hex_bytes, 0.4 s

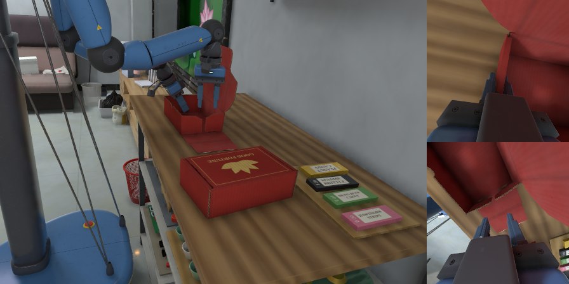R 3 307 1033, 0 100 1, 100 0 5, 40. L -91 407 1286, 47 86 20, 39 0 -92, 14. Base. Camera 431, 3 39 92, 100 -7 0

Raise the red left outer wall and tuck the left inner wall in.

6448CB844822803B7D92D8038047FE7FB7F97F8E3A800800800
